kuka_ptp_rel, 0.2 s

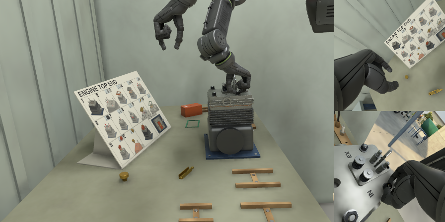R joints 94 -11 -127 86 125 -81 -142, 326 34 948, 0 0 -100, -72 -70 0, 3, tips 15 27 91, 15 50 92, 5 36 62, -9 34 55, -18 33 50. L joints 88 78 -84 133 61 -73 60, 453 270 1136, 0 0 -100, -100 0 0, 14, tips 12 -21 104, 13 -59 106, 5 -37 62, -8 -33 55, -18 -33 50. Torso joints 836. Base. Camera 113 1000 1184, 43 -86 -27, -90 -43 -8

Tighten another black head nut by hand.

R: GRIP(0.0)
R: SET_thumb({thumb_x 2.2, thumb_y 20.4, thumb_z -14.1})
R: SET_index({index_x 3.9, index_y -17.6, index_z -16.2})
R: SET_middle({middle_x 0.0, middle_y 0.0, middle_z -3.1})
R: SET_ring({ring_x 0.0, ring_y 0.0, ring_z -2.1})
R: SET_little({little_x 0.5, little_y -0.1, little_z -1.3})
L: GRIP(14.4)
